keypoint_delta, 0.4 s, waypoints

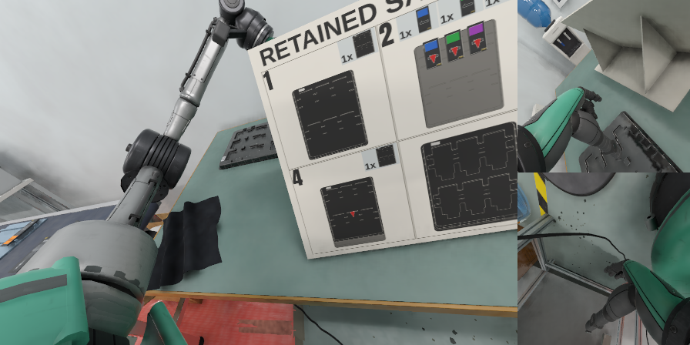R 190 670 -122, 26 -10 96, -8 99 12, 96, tips 15 -12 123, 21 106 124, 4 106 125, -13 107 122, -28 104 102. L 48 153 421, 0 100 -1, -93 0 37, 72, tips 15 12 123, 15 -105 124, 6 -44 74, -10 -40 66, -22 -39 60. Base. Head 42 16. Camera 1000, -22 60 77, 94 34 0

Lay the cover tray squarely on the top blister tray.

R500500500499500500500500500t500500500i500500500r500500500 L457505540520500487482500512t500485502i500515501m500500500r500500500l500500499 B500500500 E500500
